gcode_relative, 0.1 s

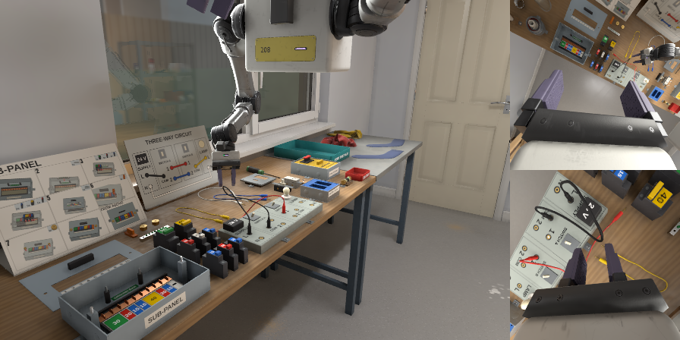R 189 -154 952, 42 38 -83, 67 -74 0, 32. L 468 40 1447, 12 -44 -89, -96 -27 0, 94. Base. Camera 1057 553 1336, -79 -54 -29, -56 83 0

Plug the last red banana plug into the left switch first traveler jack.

T1 G91 G1 X9.8 Y-1.5 Z-3.7 A1.6 B-1.8 C-3.7 S32.4
